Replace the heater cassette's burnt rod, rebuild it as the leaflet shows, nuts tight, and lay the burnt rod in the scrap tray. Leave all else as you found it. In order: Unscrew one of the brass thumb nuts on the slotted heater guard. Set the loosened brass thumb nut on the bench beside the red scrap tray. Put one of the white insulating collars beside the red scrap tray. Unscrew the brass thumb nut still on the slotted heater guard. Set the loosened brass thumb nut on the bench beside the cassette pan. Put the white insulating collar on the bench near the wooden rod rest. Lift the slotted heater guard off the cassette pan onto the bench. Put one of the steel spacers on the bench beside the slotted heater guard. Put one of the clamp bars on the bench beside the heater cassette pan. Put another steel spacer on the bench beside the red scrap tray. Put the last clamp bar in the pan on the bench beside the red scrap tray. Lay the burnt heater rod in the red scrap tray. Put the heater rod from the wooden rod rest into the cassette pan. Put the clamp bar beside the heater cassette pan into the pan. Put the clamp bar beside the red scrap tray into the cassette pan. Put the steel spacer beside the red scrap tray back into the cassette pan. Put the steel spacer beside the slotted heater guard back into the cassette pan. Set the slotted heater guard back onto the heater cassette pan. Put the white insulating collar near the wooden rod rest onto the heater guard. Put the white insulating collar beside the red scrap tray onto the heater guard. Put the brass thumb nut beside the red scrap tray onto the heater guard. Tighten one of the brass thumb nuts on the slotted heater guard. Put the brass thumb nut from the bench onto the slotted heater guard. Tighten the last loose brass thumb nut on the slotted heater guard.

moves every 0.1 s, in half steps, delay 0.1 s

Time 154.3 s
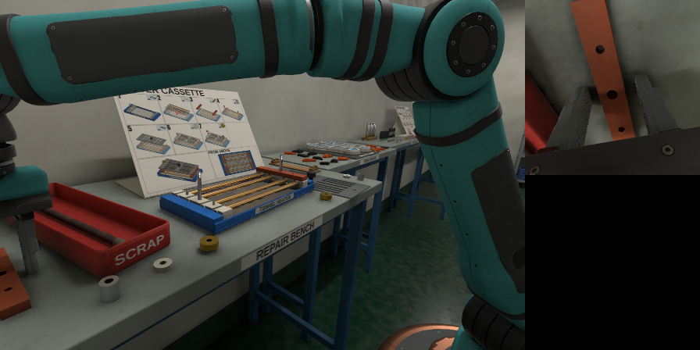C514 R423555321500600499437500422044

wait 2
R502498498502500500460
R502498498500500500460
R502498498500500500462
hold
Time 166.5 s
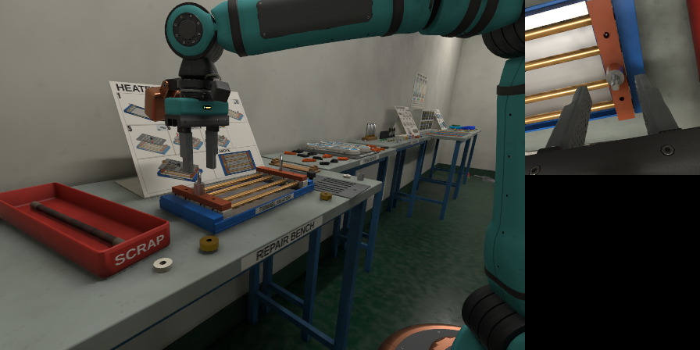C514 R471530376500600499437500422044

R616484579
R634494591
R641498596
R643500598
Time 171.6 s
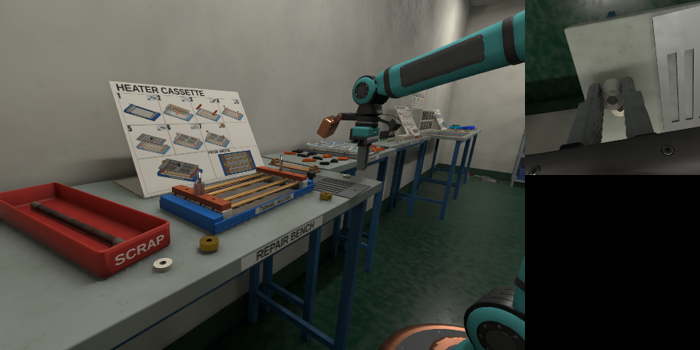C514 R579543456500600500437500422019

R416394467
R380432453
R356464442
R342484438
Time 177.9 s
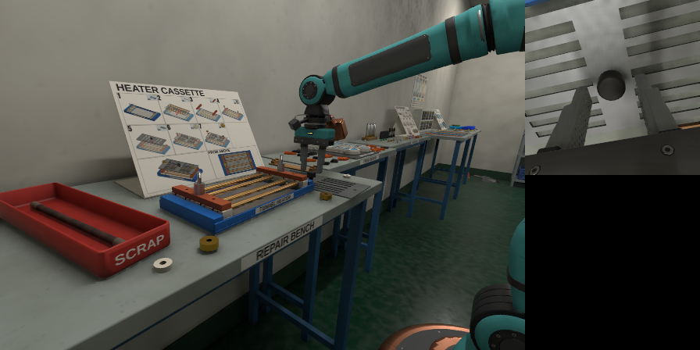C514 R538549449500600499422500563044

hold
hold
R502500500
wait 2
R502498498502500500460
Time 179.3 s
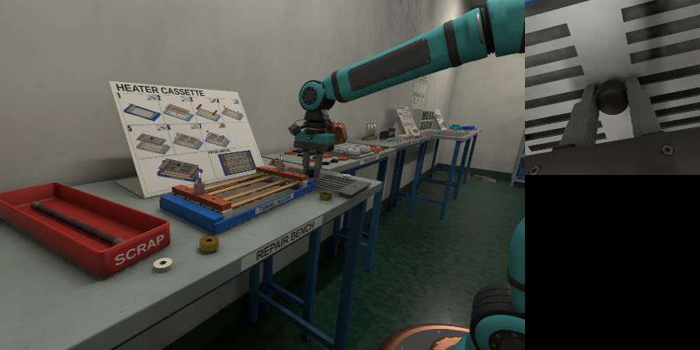C514 R538550448500600500423500563027

R502374498
R490392488500488500500
R471420470500466500500
R441448443500440500500
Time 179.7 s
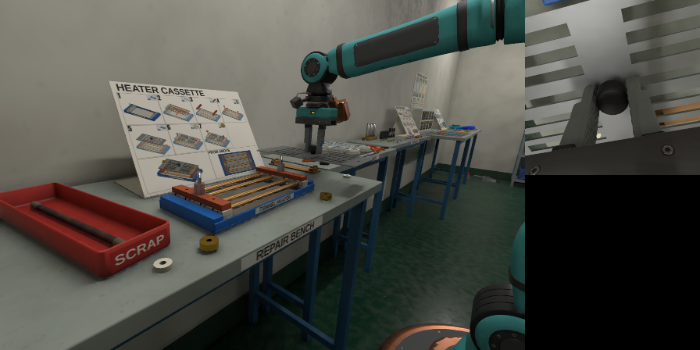C514 R538531448500600500422500562027

R415470416500416500500
R396486398500402502500
R388492389498394502500
R384496386498392502500
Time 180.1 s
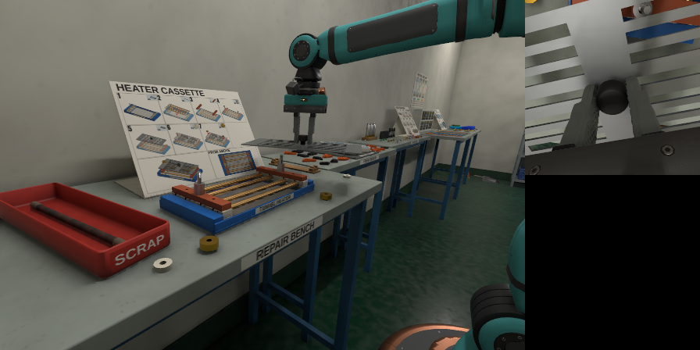C514 R526525437501600501404500526027

R384496384498392502500
R384498384498392502500
R386498386498392502500
R398502399498402502500
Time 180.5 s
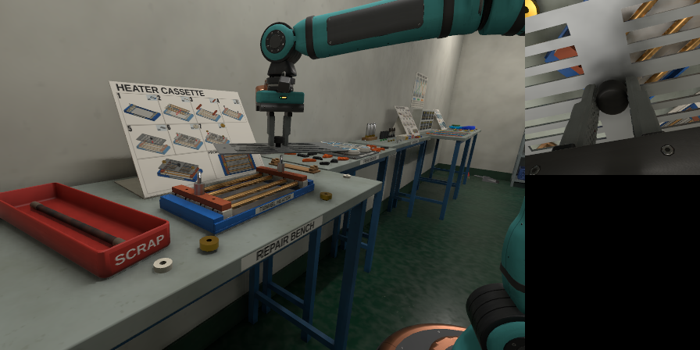C514 R508525419501600500406501466027

R419506417498420502500
R445508444498446502500
R471504468
hold
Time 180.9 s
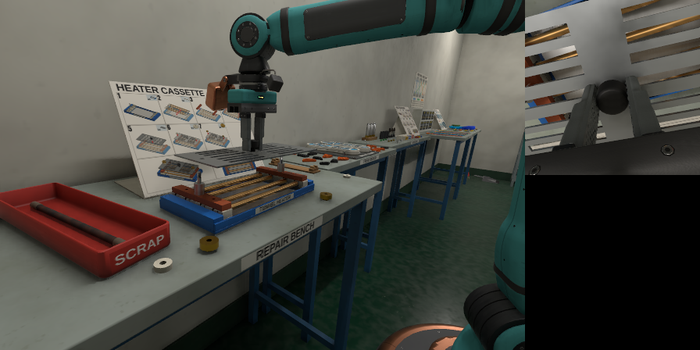C514 R493526404501600500433500426027

R499498496
hold
hold
R502510498
R502524500
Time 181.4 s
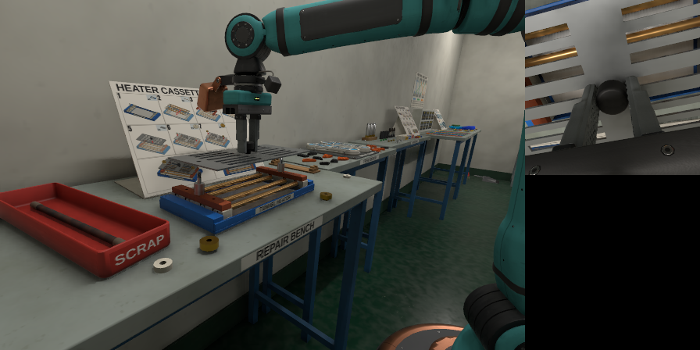C514 R491526403500600499437500423027

R502534500
R502536500
R502536498
R502534498
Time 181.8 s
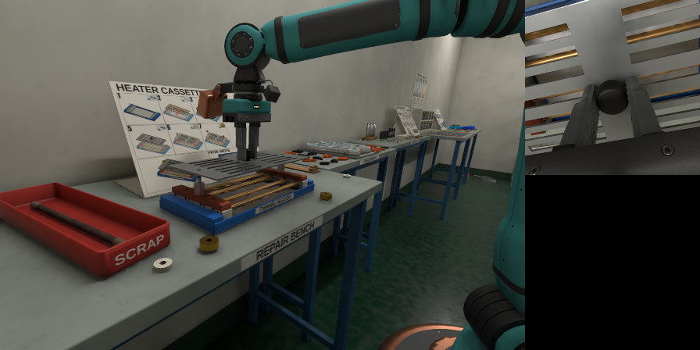C514 R491531403500600499437500423027

R502524498
R504512499502500500500
R502502498
hold
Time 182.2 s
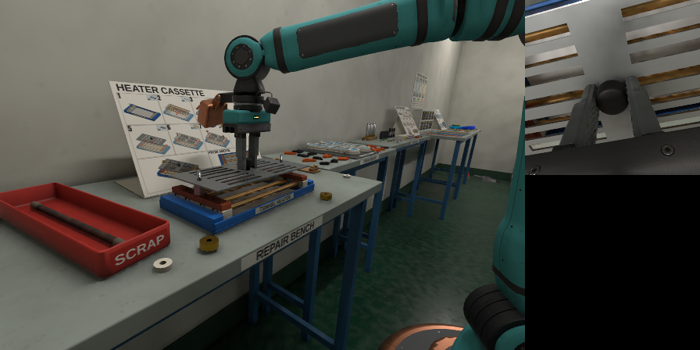C514 R491536403501600500437500423027

hold
R502490498498500502517
R502480500
R506464501
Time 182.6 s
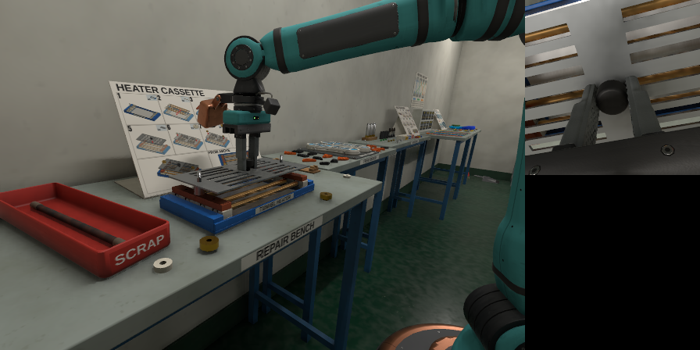C514 R491536403501600500437501423035

R513452506
R538454525
R569466549
R601480573
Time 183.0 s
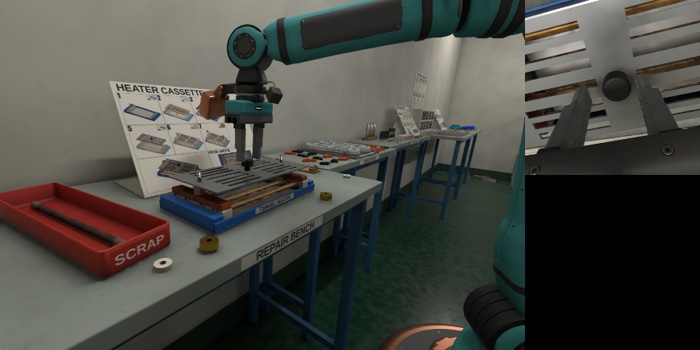C514 R493530404500600500437500423044

R622490589
R635494597
R639498600
R641498600
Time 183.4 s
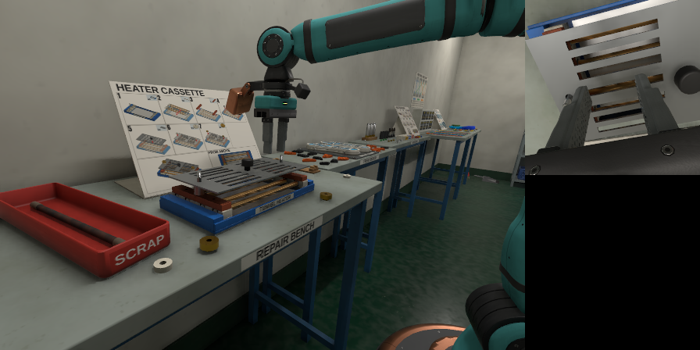C514 R510528417500600499437499423044

R641498600
R641498600502498498500
R641498600
R641498600
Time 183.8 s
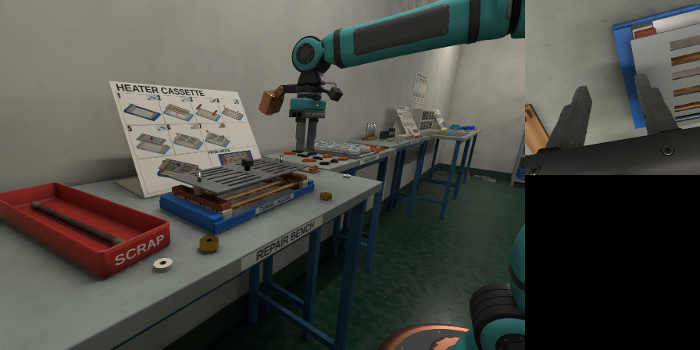C514 R532528434499600499437499423044

R639498600
R637502599
R631514596
R614546581
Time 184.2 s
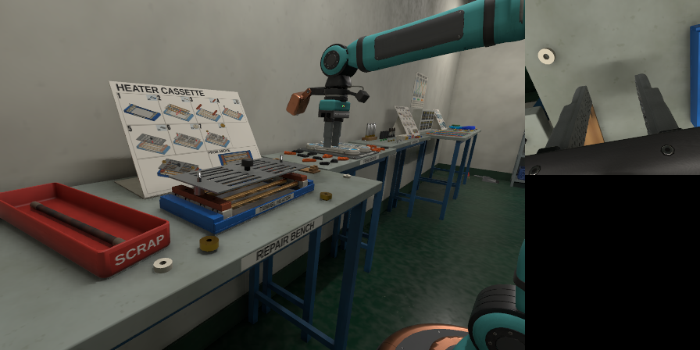C514 R554528450499600499437499422044

R589578562
R556594538
R531586522
R513558508
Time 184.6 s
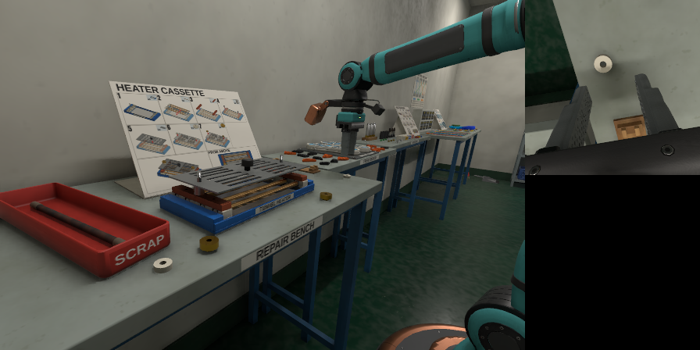C514 R569538462499600499437499422044

hold
hold
hold
hold
